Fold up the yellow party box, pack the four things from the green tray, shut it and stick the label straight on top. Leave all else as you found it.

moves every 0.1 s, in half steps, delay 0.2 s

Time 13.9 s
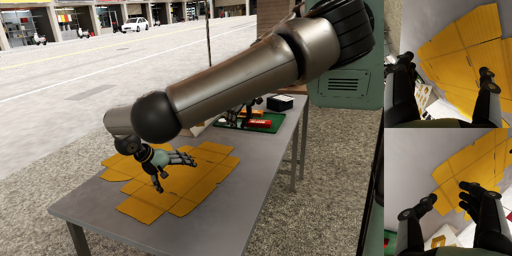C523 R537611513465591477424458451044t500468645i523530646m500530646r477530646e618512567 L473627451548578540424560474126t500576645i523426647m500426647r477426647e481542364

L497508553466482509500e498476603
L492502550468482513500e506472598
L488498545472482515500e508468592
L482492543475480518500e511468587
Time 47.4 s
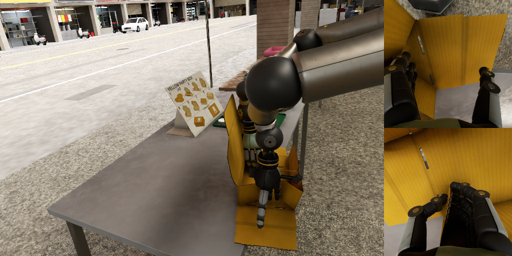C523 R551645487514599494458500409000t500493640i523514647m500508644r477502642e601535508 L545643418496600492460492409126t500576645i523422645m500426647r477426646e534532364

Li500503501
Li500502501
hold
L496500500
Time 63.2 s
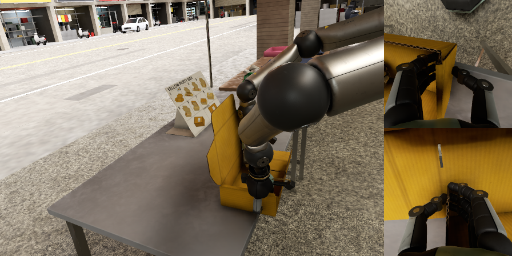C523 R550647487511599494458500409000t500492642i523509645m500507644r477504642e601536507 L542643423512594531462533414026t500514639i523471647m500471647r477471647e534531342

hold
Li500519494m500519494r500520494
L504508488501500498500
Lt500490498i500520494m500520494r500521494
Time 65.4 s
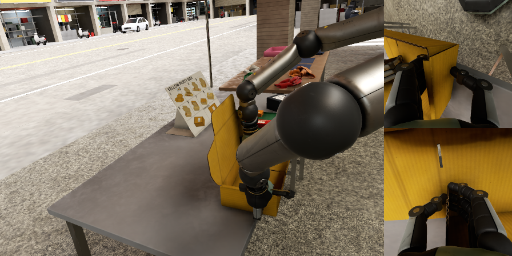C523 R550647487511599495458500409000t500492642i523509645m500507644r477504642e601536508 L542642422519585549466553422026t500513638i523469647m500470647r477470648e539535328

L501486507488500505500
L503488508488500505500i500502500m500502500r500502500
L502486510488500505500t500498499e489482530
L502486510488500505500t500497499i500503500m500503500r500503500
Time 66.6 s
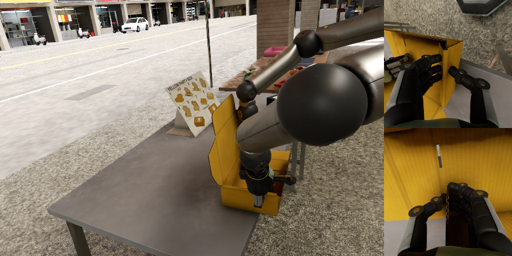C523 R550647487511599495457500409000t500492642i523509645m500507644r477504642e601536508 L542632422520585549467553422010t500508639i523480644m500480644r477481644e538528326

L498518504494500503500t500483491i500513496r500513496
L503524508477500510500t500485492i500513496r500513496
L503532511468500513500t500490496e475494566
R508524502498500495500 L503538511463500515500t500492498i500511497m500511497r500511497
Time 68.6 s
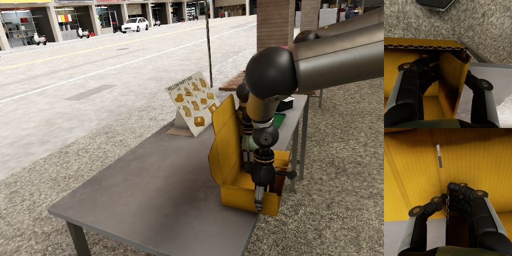C523 R550647487512599494458500409000t500492642i523509645m500507644r477504642e601536507 L543644425496600495460494409027t500521644i523476646m500476646r477477646e535529371

L502504496507500495500i500499500m500499500r500499500
L504500497510500494500
L507490495518500491500t500499500
L512480490527502487500t500500499i500499500m500499500r500499500
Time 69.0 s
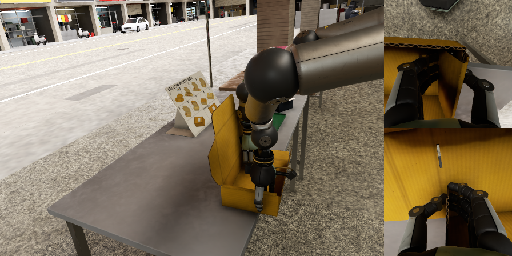C523 R550647487512599494458500409000t500492642i523509645m500507644r477504642e601536507 L544643426499600501460500408032t500524645i523474646m500475646r477475647e534529367

L511472488532504485500t500504500i500495500m500495500r500495500
L511470488535504484500t500503500i500497500m500497500r500498500
L509474487533504484500t500506500i500495500m500495500r500495500
L509478487533504484500t500503500i500499500m500498500r500500499
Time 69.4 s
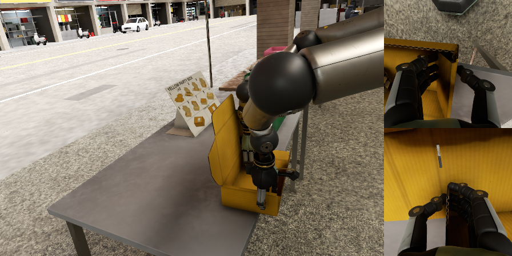C523 R550647487512599495458500409000t500492642i523509645m500507644r477504642e601536507 L546638424508597521460523411037t500526645i523471646m500472646r477472647e533528350

L513482484531506484500t500501500m500501500
L518484482531508484500i500499500m500500501r500501500e522504432
L526492480523508487500m500504500r500503500
L532498481515508492500t500497499i500501500m500501500r500500501
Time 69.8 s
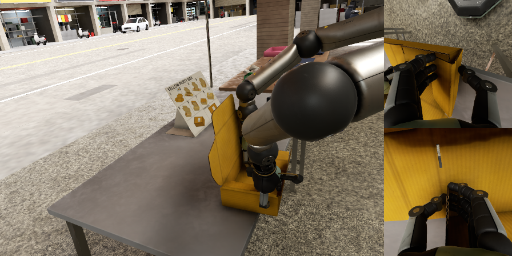C523 R550647487512599495458500409000t500492642i523509645m500507644r477504641e601536507 L548633422520588543460548422043t500530645i523468646m500469646r477471646e537529330

L527504487507506495500t500494499i500503500m500503500r500502500
L511502497i500504500
Lm500502500r500503500
Lt500496499i500503499m500502499r500504499
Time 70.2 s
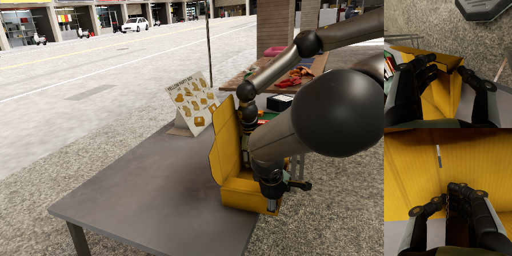C523 R550647487512599495458500409000t500492642i523509645m500507644r477504642e601536507 L553632418527582551460558429039t500528644i523469646m500471646r477471647e540529321

Lt500496499
L501504507487498507500i500502500m500502500
L502510513475498514500
L498510517472496515500t500499500i500500501m500500501r500501500
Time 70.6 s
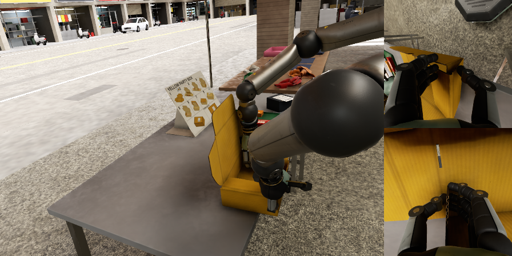C523 R550647487512599495458500409000t500492642i523509645m500507644r477504641e601536507 L553632418527582550460557428035t500526644i523472646m500473646r477472646e540529320

L493510519477492513500t500501501i500501500m500501500
L490514515481490510500m500500499
L485516512481488510500t500502501m500499500r500499500
L486516509484490510500i500499500m500498501
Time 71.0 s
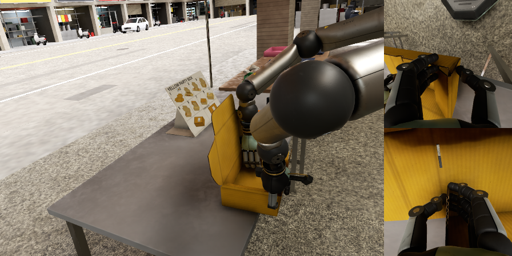C523 R550647487512599495458500409000t500492642i523509645m500507644r477504642e601536507 L554634420517592535458539418033t500526644i523473646m500475646r477473646e536528331

L490516506484492510500t500493498i500503500m500501501r500503500e490498549
L491516504479494510500t500482494i500509498m500507500r500509498e489496560
L489516503476496512500t500471488i500515496m500514497r500516496e491498570
L490518502478498511500t500471486i500515495m500517496r500518495e495502563
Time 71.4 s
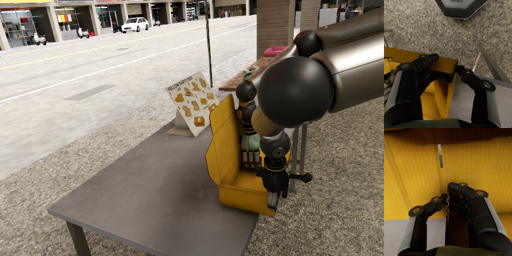C523 R549647487512599495457500410000t500492642i523509645m500507644r477504642e601536507 L553637420510597524460526412032t500525644i523474646m500475645r477472646e534528340

L490518502481498510500t500471486i500512497m500517496r500518496
L488520496491496504500r500518496
L486520493500496500500t500471486m500518497
L486520488509496496500
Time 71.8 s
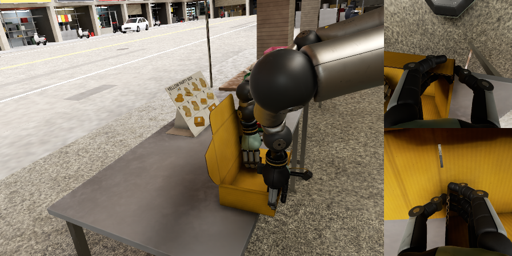C523 R549647487511599495457500410000t500492642i523509645m500507644r477504642e601536507 L553638420504599513459513410027t500521643i523490642m500476644r477474645e533527351

L487520486515496492500
L489518487518496491500
L489516490519496490500t500475487i500501500m500522495r500523495
L490514493521496490500
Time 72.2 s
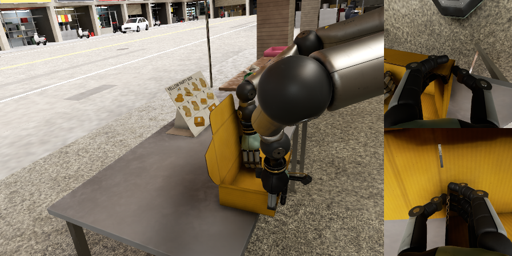C523 R549647487511599494457500410000t500492642i523509645m500507644r477504642e601536507 L552638419510596525460527412025t500515642i523492642m500473646r477470647e534528342

L492510494522496489500t500479489m500524493r500527493
L493508496515496492500
Lt500482492r500529492
L495504502t500483492m500527491
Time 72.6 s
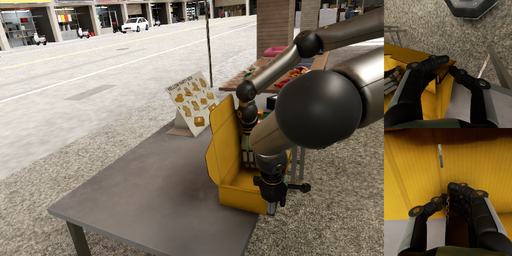C523 R549647487512599495457500410000t500492642i523509645m500507644r477504642e601536507 L551639418517590540463543418023t500511640i523493642m500470648r477468648e538531329

hold
hold
L495502504495496502500t500490496m500517496r500518496
L497498505489496503500t500498500m500503500r500503500
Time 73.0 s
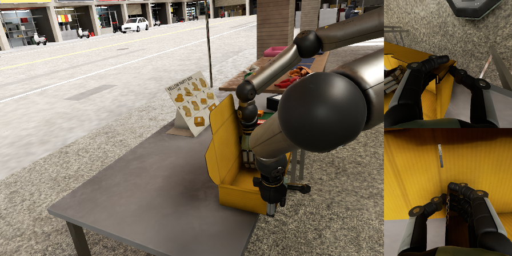C523 R549647487512599495457500410000t500492642i523509645m500507644r477504642e601536507 L551639418517590541463544419023t500511640i523493642m500471648r477468648e538531327

L500496509486496506500t500501500i500499500m500499500r500499500
L499496511486498506500e486488540
L501496512487498507500i500498500m500499500r500499500
L502494514487498507500t500499499i500498500m500498500
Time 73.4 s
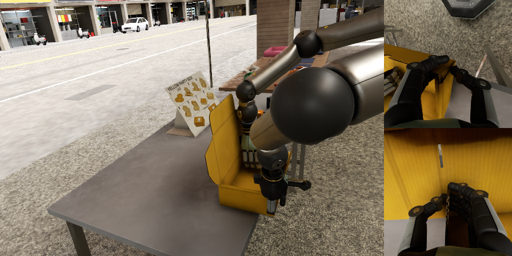C523 R549647487512599495457500410000t500492642i523509645m500507644r477504642e601536507 L551638418514593534462536415027t500514641i523493642m500470648r477467648e537530331

L502494514486500506500t500499498i500497500m500496500r500498499
L502492514489500503500t500497498i500498500m500496500r500499500
L502484510506498497500t500499498i500496501m500492501r500496500
L499474506523500490500t500496497i500498500r500499500
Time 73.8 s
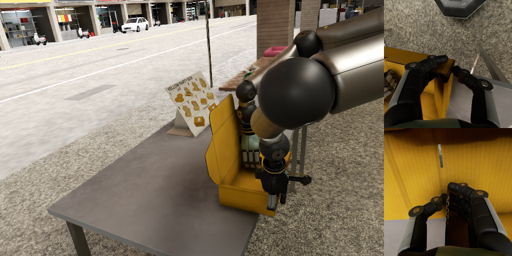C523 R549647487512599495457500410000t500492642i523509645m500507644r477504642e601536507 L552638419510596525460527412031t500518642i523491642m500469647r477466648e534528339

L492468503528500490500t500504500i500490503m500494500r500497500
L487470507522500493500t500506501i500487503m500499499r500501499
L476478519499500502500t500514503i500480504m500499499r500498499
L466486530477500510500t500513503i500482503m500503499r500500499e475474582
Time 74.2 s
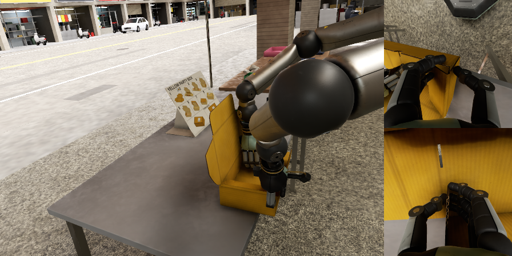C523 R549647487512599495457500410000t500492642i523509645m500507644r477504642e601536507 L551632420515591538463541417041t500520641i523485643m500462648r477463648e536528331

L464494535465498516500t500516502i500480502m500499499r500497499
R512522502 L464500535464498517500t500513501i500483501m500500499
R513518500499500493500 L474516529464498517500t500512501i500480502m500497500r500497500
R511512497497500492500 L484532521464498517500t500504500i500490502m500502500r500502500
